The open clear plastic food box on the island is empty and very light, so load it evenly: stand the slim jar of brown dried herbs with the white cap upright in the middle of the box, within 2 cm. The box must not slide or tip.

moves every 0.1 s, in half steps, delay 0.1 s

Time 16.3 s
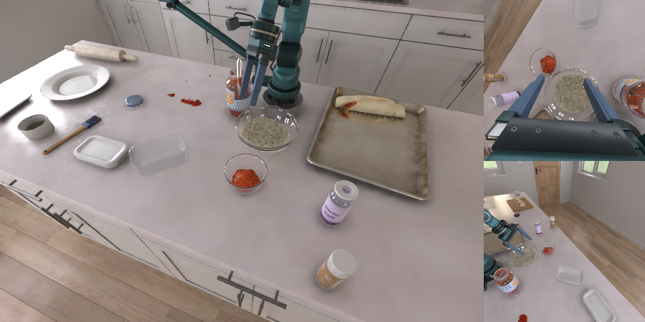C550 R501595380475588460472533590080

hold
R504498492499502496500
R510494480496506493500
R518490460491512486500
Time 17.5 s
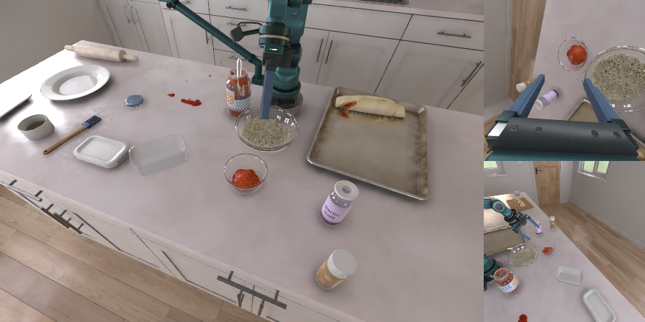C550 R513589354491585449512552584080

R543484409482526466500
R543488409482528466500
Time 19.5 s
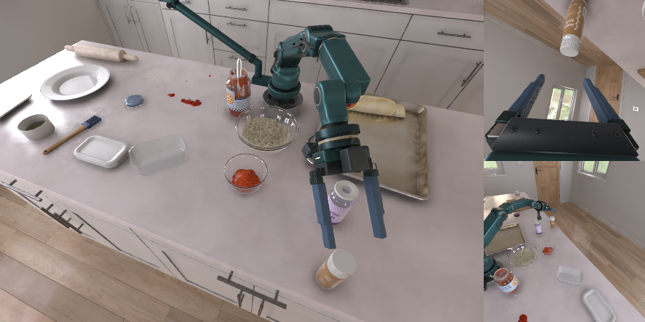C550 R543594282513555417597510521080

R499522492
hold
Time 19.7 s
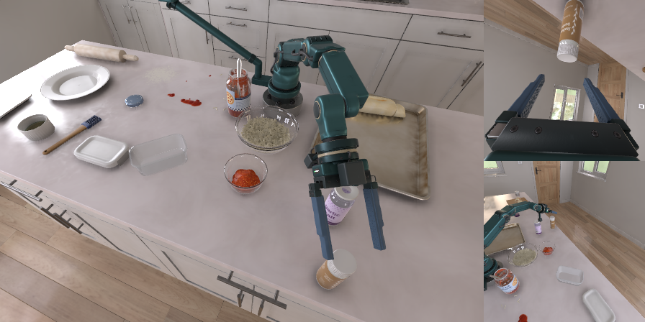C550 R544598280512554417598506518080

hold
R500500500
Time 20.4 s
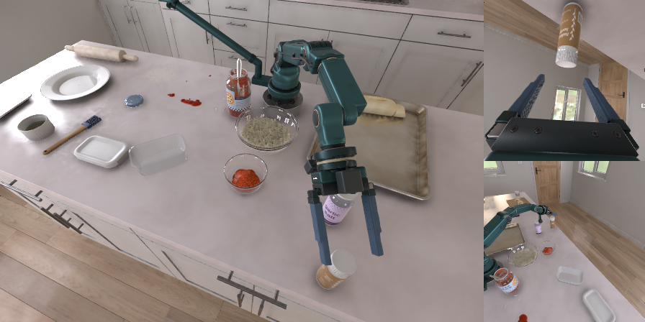C550 R544602279512555417598504517080

R500576494507506496500
R501570496508506497500
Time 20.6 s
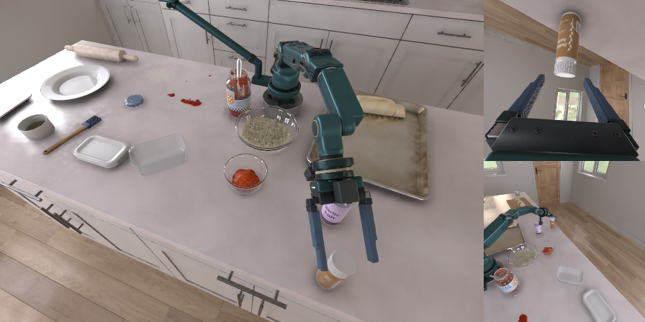C550 R544610278511557419599502515080

R499554498506504498500
R500540500506502498500
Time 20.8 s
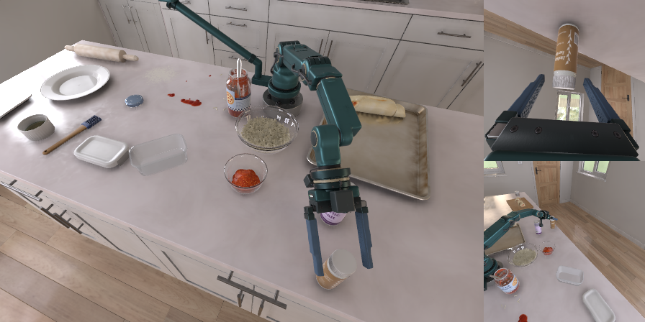C550 R544615278511558419599501514080

R500524500
hold
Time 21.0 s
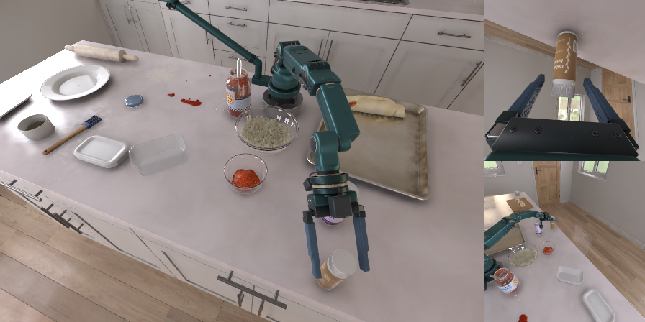C550 R544618278511559420599500514080

hold
R500500500500500500460
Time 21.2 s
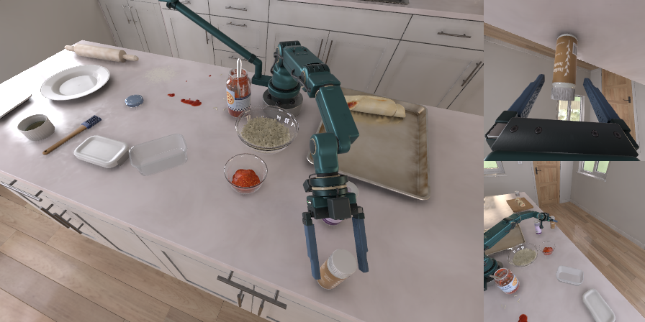C550 R544619278511560420599500514080

R500500500500500500460
R500500500500500500460
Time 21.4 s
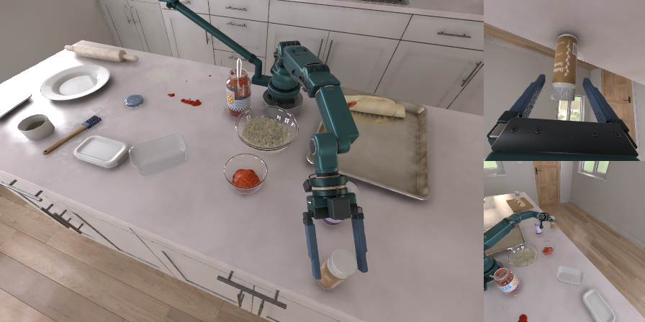C550 R544619278511560420599500514046

R500500500500500500460
R500500500500500500490
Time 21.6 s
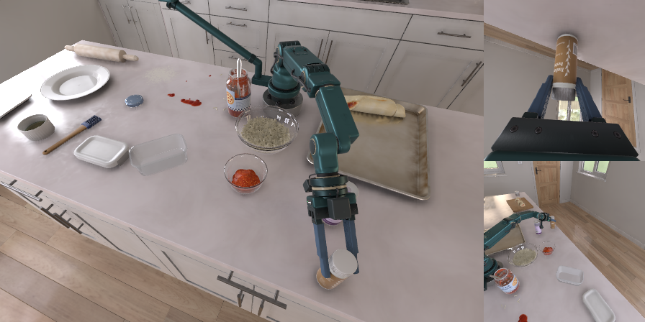C550 R544619278511560420599500514043

R500500500500500500490
R500500500500500500490
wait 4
R492486503
R485470505500502500500
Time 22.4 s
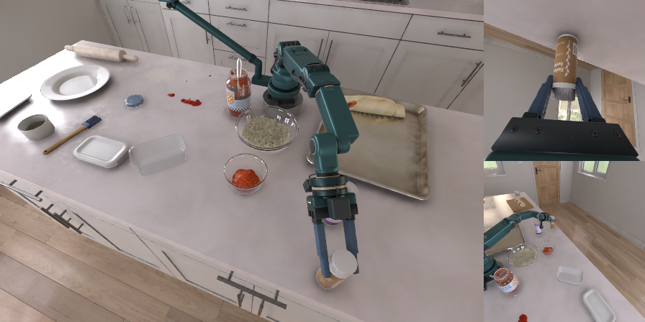C550 R544618278511560420599500514043

R472448510
R458434514
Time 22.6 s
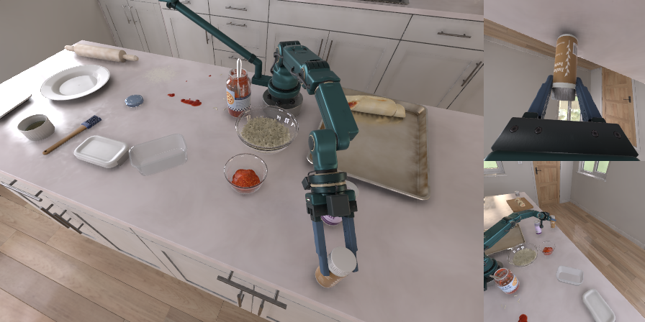C550 R542616278510560420599500513043

R438420523500502500500
R422416531500504500500
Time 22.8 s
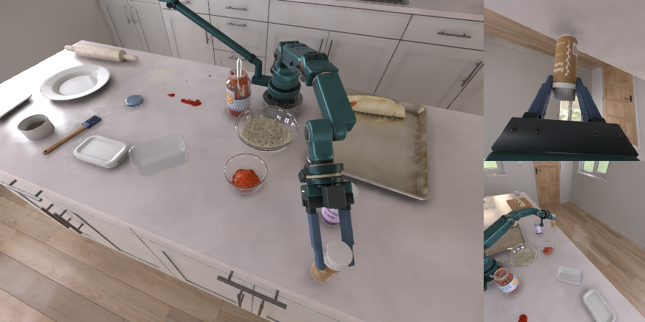C550 R538610279510559420599500513043

R406424540
R395438546500504500500
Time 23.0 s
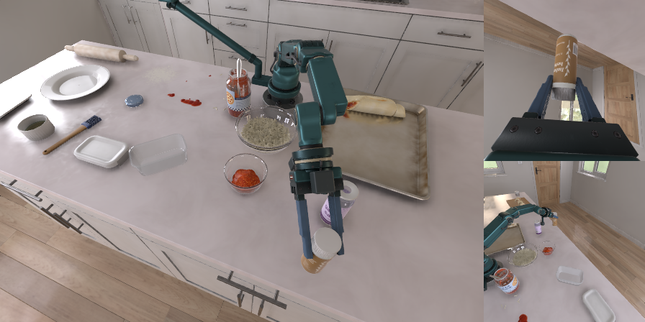C550 R531602282509559420599500512043

R389456552501504502500
R386468556501506502500
